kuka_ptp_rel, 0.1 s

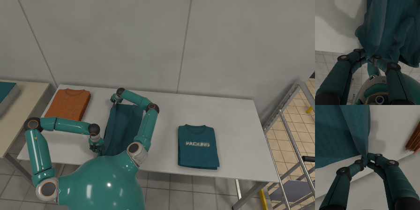R joints 102 70 -74 77 83 -54 -20, 725 -292 62, 52 13 -85, 46 79 40, 0, tips 0 -7 147, 12 7 147, -12 5 147. L joints 146 34 -92 121 -68 72 -9, 305 -37 112, 4 7 -100, -50 -86 -8, 0, tips 0 9 146, 12 -4 147, -12 -4 147. Torso joints 376. Base. Camera -461 -50 1332, 59 -32 -74, -44 -90 4

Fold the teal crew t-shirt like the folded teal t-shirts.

R: PTP_REL {A1 -1.38, A2 1.06, A3 0.21, A4 1.23, A5 -0.10, A6 2.17, A7 0.35}
L: PTP_REL {A1 0.69, A2 -3.30, A3 -0.53, A4 -1.19, A5 -0.03, A6 -0.13, A7 3.01}
